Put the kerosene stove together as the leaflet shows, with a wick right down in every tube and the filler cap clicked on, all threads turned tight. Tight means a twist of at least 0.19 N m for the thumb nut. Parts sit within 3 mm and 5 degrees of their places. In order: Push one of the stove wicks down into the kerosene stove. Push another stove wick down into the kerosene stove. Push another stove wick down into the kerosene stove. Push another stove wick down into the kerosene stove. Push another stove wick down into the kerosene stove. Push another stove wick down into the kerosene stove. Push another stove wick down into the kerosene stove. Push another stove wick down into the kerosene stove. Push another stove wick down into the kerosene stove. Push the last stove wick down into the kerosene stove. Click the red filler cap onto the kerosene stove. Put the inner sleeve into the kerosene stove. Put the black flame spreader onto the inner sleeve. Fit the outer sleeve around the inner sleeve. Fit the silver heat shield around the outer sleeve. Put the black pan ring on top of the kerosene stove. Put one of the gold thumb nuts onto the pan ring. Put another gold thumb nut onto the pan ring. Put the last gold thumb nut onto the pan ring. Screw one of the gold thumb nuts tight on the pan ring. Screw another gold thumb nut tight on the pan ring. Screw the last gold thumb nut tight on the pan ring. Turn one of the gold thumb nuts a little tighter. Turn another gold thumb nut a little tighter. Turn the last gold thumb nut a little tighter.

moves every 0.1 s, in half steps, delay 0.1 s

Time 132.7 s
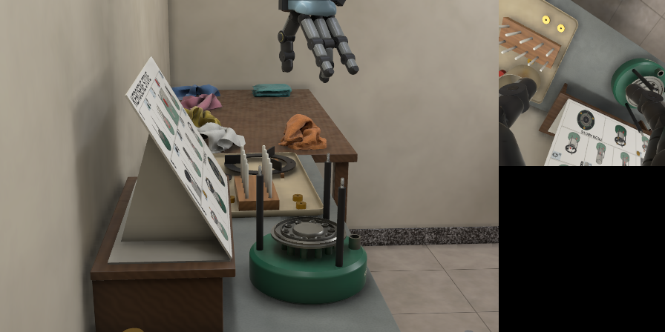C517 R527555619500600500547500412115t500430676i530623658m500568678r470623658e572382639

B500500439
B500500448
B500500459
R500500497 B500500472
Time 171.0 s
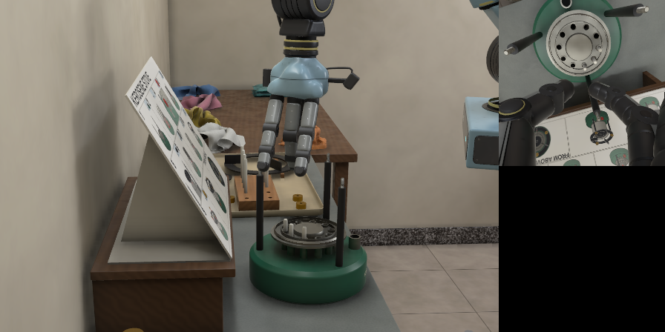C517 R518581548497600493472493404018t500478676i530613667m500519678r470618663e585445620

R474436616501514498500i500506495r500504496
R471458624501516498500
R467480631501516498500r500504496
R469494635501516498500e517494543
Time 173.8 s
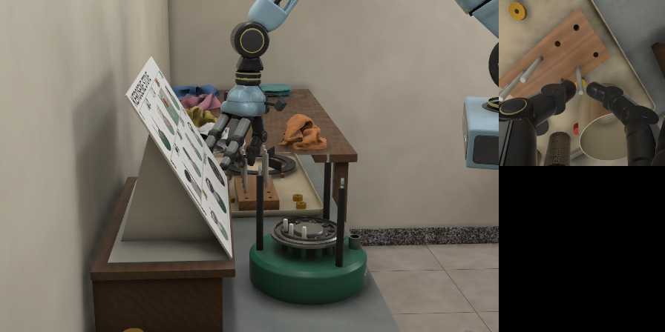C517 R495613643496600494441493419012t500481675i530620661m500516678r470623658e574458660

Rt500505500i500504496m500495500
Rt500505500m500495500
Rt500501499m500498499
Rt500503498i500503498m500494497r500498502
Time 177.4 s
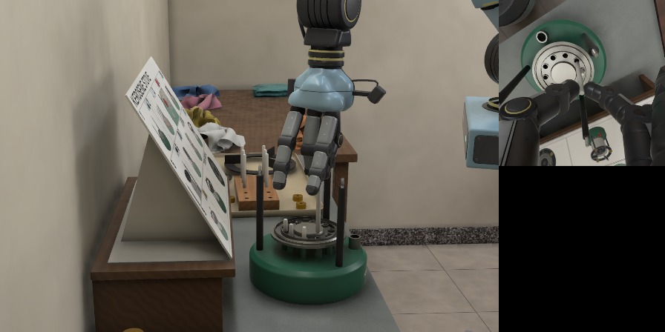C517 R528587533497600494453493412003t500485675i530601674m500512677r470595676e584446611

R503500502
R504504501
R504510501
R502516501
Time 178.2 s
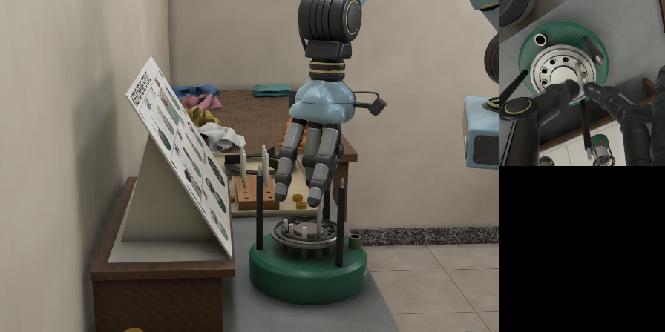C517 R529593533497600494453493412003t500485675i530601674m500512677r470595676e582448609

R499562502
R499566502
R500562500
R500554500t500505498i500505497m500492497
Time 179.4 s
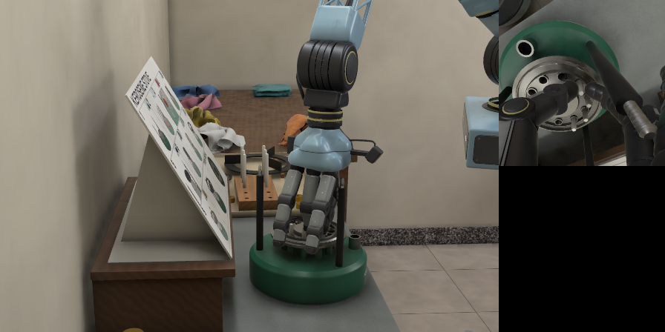C517 R528612533497600493453493412008t500483675i530603673m500515678r470597675e571457602

Rt500496501m500501500
Rt500495501
R500500503i500499501
Rt500495502i500499500
hold
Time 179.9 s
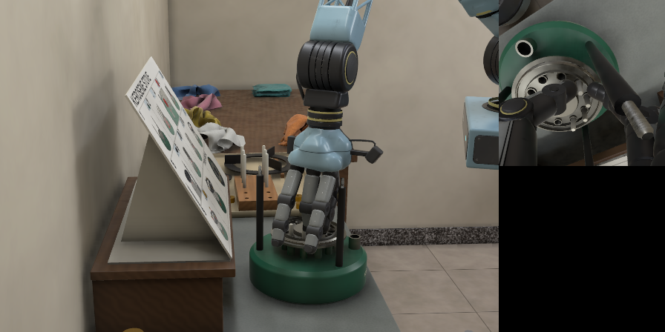C517 R528612533496600493453492412011t500482674i530606672m500517678r470601673e571457602

Rt500495502
R500496503t500495502i500504498
R500470503
R500438503t500497501i500507496r500501499
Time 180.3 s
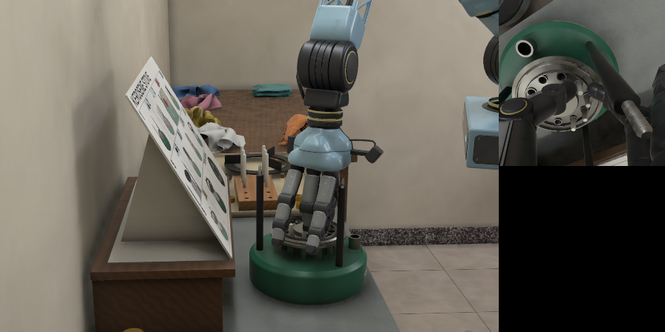C517 R528612533497600493453493412013t500481675i530600675m500517678r470601673e572456602

R500402500t500501500i500508495r500511493
R499382504t500502499i500513491m500501500r500516490
R495384529i500509493r500515490
R491400558501502498500t500499500i500513490m500503501r500512491
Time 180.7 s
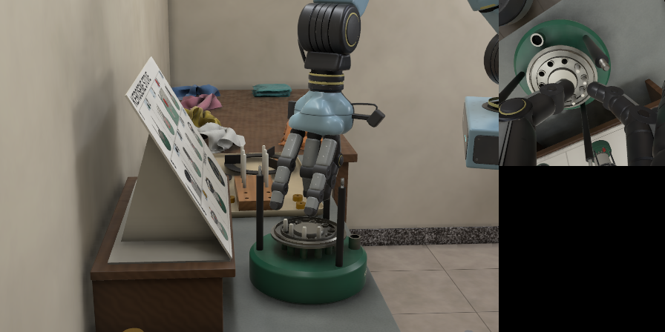C517 R528594534496600493453492412015t500479676i530609669m500517678r470610668e582448609

R485440592501504498500t500499500i500511491m500502500r500509493
R481478617501504498500m500502500
R480502628500504497500i500504496r500504497
R480512628501506498500
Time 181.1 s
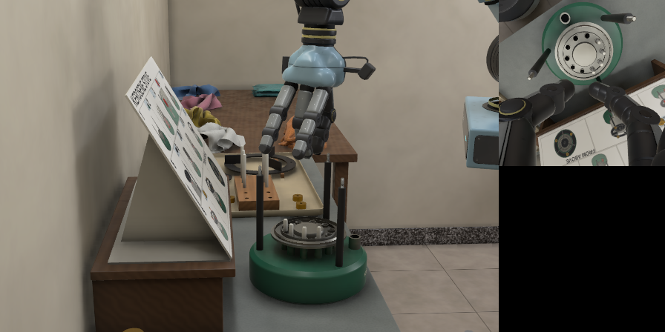C517 R525580552496600494452492413017t500479676i530623659m500519678r470623658e594440620

R481522627i500502498
R482530625501504498500i500503497
R481532627500504500500
R481534624500504500500i500504496e494508551
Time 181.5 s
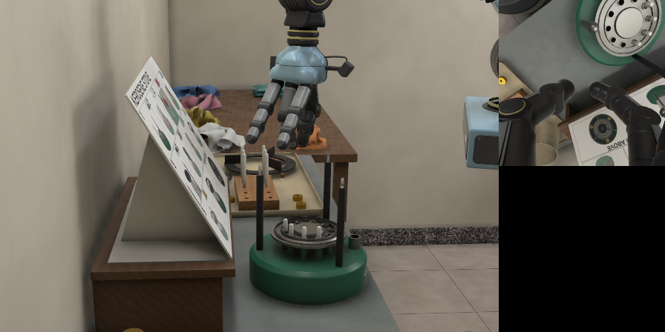C517 R521584579496600494449493414018t500478676i530621660m500519678r470625657e597439630

R482536622502504501500e488510551
R482538622503504500500
R482536622503504500500
R479534623502504501500
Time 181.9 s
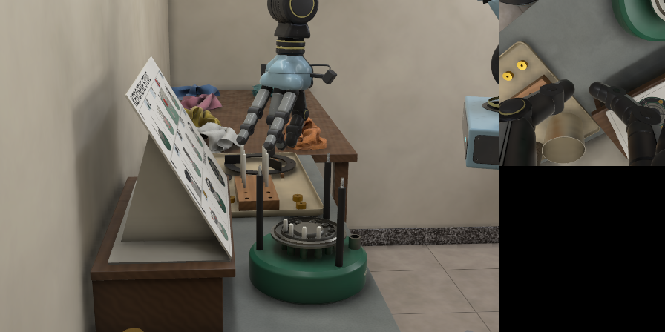C517 R516592605496600494446493416018t500478676i530621660m500519678r470625657e594441641

R481534624500504500500
R483536623500504500500
R482536622502504501500
R481534617502504501500
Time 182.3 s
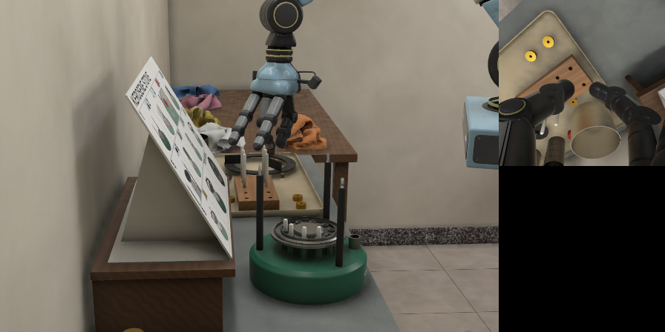C517 R512599632496600493444492417018t500478676i530621660m500519678r470625657e591445654

R484528599502504501500
R489524577502504501500
R493512542
hold
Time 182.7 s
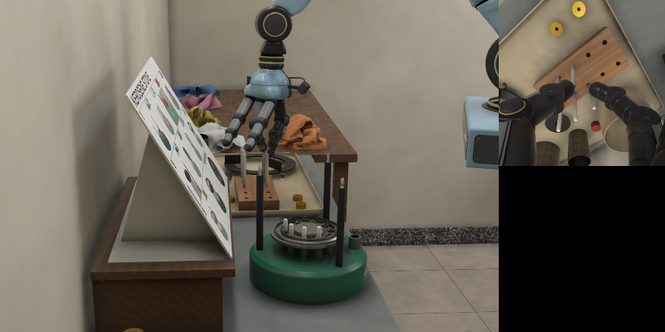C517 R508606653496600494442492419018t500478676i530621660m500519678r470625657e588451664

hold
R501498498
R502502501
R500514500
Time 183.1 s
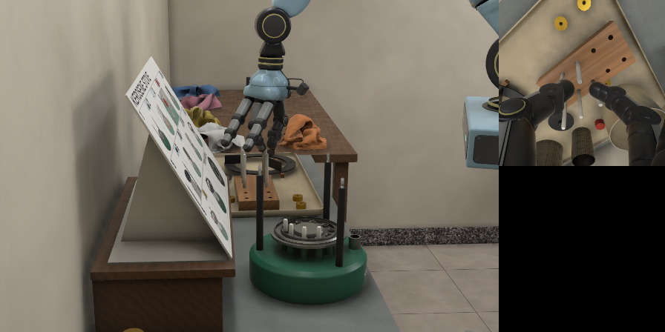C517 R508606655495600494442493419018t500478676i530621660m500519678r470625657e587451665

R500526497t500501500i500504497m500499500
R500532497t500502499i500503497m500497499
R500528497t500505499i500499500m500493498r500497503
R500516500t500502500i500502498m500498500r500499500
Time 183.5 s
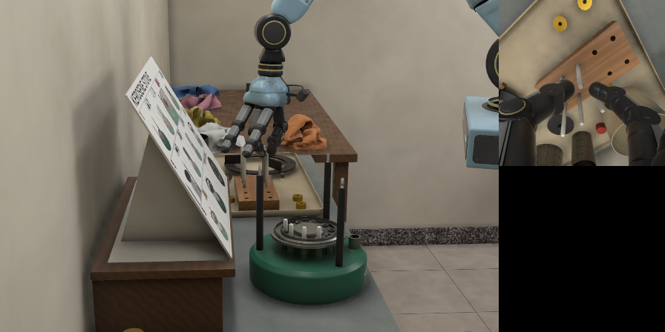C517 R508611655496600494441493419017t500479676i530623658m500519678r470625657e584453666

Rt500503501i500502498m500497501r500500499
Rt500503501m500498501r500502498
Rt500504500m500496500
Rt500505500m500495500
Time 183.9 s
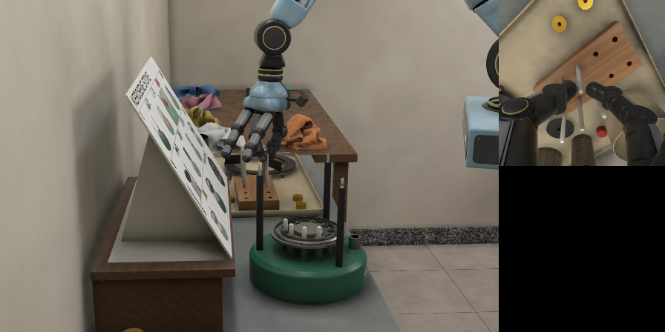C517 R508613655495600494442493419009t500482676i530624657m500515678r470624657e583454666

Rt500505500
Rt500502499i500499501m500497499r500499501
Rt500504498i500496504m500492496r500494505
Rt500506496i500493506m500488494r500493506
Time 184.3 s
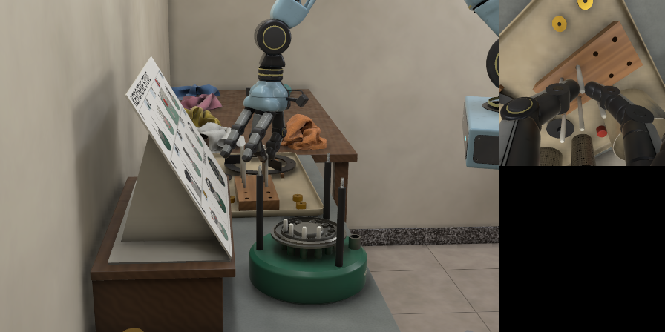C517 R508613655495600494442493419005t500485676i530624657m500513678r470624657e583454666

R500498500i500493506m500489495r500492506
R500486500t500508497i500492506m500489496r500492506
R500470500i500492506r500492506
R501440496i500492506r500492505
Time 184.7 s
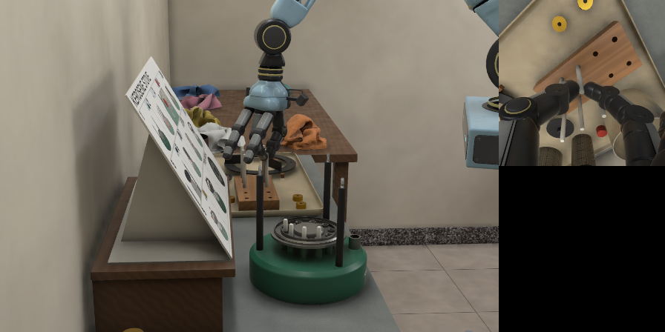C517 R508612655495600494442493419003t500485675i530617663m500511677r470616664e584453666

R502418484i500492505r500492505
R506418446501504498500i500492505r500492505
R509432406500506497500i500492505r500492505
R510450379498506499500i500492505r500492505
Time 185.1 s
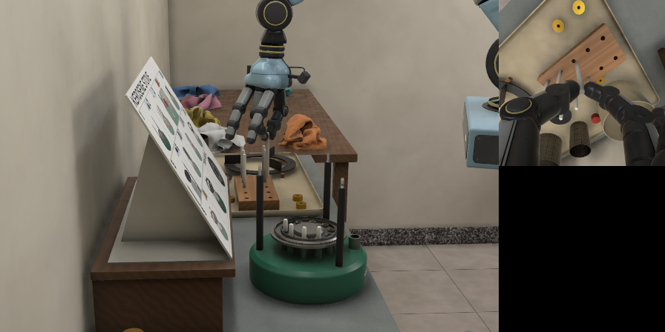C517 R509597650495600495441493420003t500486676i530607670m500512678r470606670e593446660

R512462373500508500500r500492504
R513468371500508500500
R514470370498508499500
R513468371498508499500m500488495r500498501
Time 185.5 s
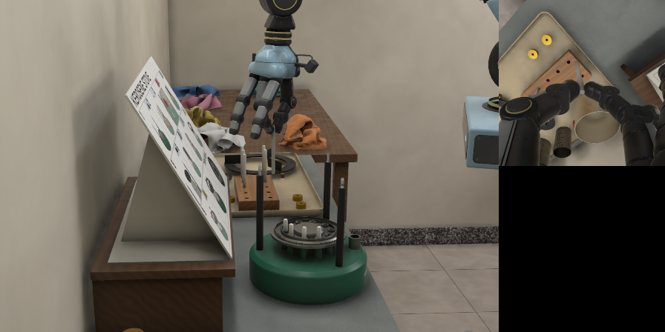C517 R511588623495600495436493423003t500486676i530599675m500512678r470597675e597440646

R513468371498506499500
R513468371500506500500
R516470371500508500500e500498460
R519472371498508499500
